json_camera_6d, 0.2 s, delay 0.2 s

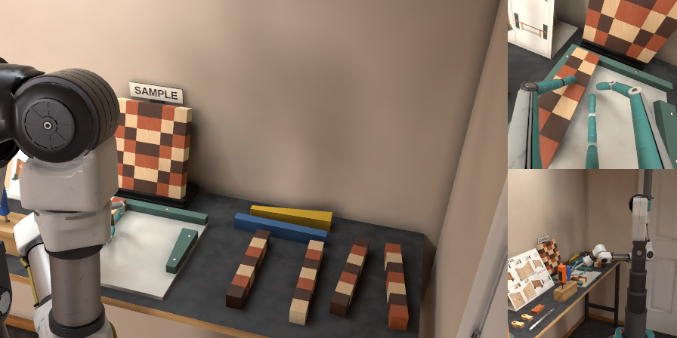R -350 131 1344, 5 17 98, 93 35 -11, 37, tips 0 -44 200, 13 8 200, -13 7 200. Base. Camera 878, 2 -85 -53
{"arm": {"position": [-0.350, 0.131, 1.344], "rotation": [0.366, -0.920, 0.141, 0.930, 0.353, -0.105], "gripper": 0.037, "thumb": [0.000, -0.044, 0.200], "index": [0.013, 0.008, 0.200], "middle": [-0.013, 0.007, 0.200]}, "base": [0.000, 0.000, 0.000]}

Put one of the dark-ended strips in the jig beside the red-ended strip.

{"arm": {"position": [-0.347, 0.113, 1.332], "rotation": [0.366, -0.920, 0.142, 0.929, 0.353, -0.106], "gripper": 0.037, "thumb": [0.000, -0.044, 0.200], "index": [0.013, 0.008, 0.199], "middle": [-0.014, 0.007, 0.199]}, "base": [0.000, 0.000, 0.000]}
